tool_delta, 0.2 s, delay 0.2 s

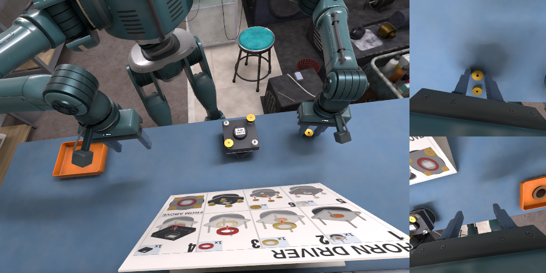R -235 423 200, -1 100 -1, -100 -1 -6, 68. L 246 567 282, -1 100 1, -99 -1 13, 33. Base. Camera 587, -12 89 45, 99 13 0

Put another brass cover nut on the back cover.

L500500503 B500500500
